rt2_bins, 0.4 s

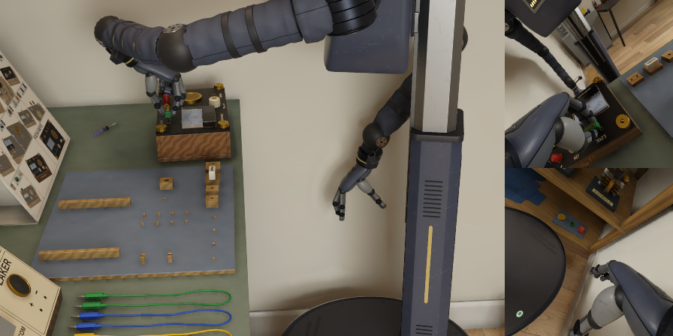R 70 -265 533, -33 -3 -94, 94 7 -33, 96, tips 15 -12 123, 21 106 124, 4 106 125, -13 107 122, -28 104 102. L 505 24 926, -4 -2 -100, 96 28 -5, 8, tips 15 -36 124, 23 -59 126, 6 -59 125, -10 -42 56, -22 -42 51. Base. Camera -102 1770 1658, 20 -88 -44, -98 -21 -4

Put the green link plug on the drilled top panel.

0 128 128 128 128 128 128 0 128 128 128 128 128 128 128 128 128 128 128 128 128 128 128 128 128 125 128 128 128 255 128 128 128 128 128 128 128 128 128 128 128 128 128 128 128 128 128 128
